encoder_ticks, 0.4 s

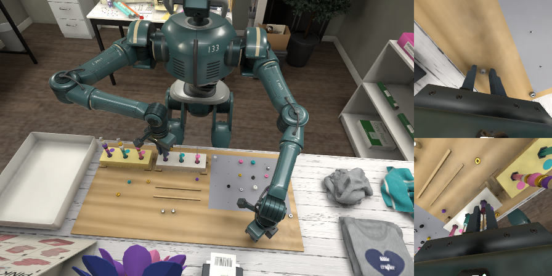R joints 88 37 -99 120 -96 83 113, 364 -106 904, 0 0 -100, -49 -87 0, 13. L joints 77 24 -92 43 -93 77 -116, 615 257 823, 0 0 -100, -70 71 0, 29. Torso joints 391. Base. Camera 886 74 1647, -64 -2 -77, -6 100 3
3048,2466,927,3408,951,2987,3333,13,2926,2321,1004,2539,992,2920,733,29,391,0,0,2048

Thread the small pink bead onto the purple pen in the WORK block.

3048,2466,927,3408,951,2987,3333,28,2926,2321,1004,2539,992,2920,739,9,391,0,0,2048
